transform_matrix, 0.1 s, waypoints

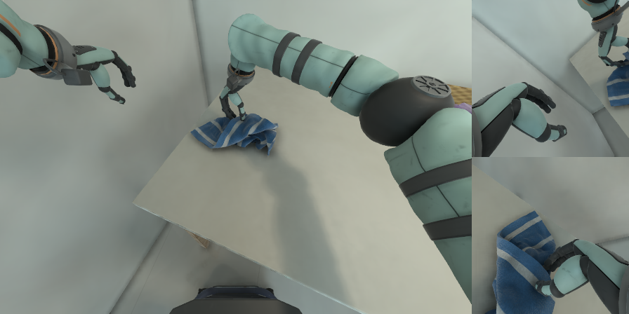R 650 -2 56, -25 -31 -92, 58 71 -40, 29, tips 13 19 105, 18 60 106, 3 60 105. L 588 239 184, 20 -3 -98, -97 15 -21, 34, tips 12 -16 105, 18 -62 105, 4 -63 106. Base. Head 0 34. Camera 258 1 398, 58 0 -81, 0 -100 0
right matrix: -0.773 0.582 -0.253 0.650 0.635 0.708 -0.309 -0.002 -0.001 -0.399 -0.917 0.056; gripper: 0.029; thumb: 0.013 0.019 0.105; index: 0.018 0.060 0.106; middle: 0.003 0.060 0.105
left matrix: -0.157 -0.966 0.205 0.588 -0.988 0.154 -0.031 0.239 -0.001 -0.207 -0.978 0.184; gripper: 0.034; thumb: 0.012 -0.016 0.105; index: 0.018 -0.062 0.105; middle: 0.004 -0.063 0.106
base: 0.000 0.000 0.000
head: -0.001 0.600

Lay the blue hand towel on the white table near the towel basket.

right matrix: -0.772 0.586 -0.245 0.648 0.636 0.713 -0.297 -0.004 0.001 -0.385 -0.923 0.056; gripper: 0.027; thumb: 0.013 0.018 0.105; index: 0.018 0.058 0.106; middle: 0.003 0.059 0.105
left matrix: -0.142 -0.969 0.201 0.588 -0.990 0.139 -0.026 0.238 -0.003 -0.202 -0.979 0.184; gripper: 0.035
head: -0.001 0.601
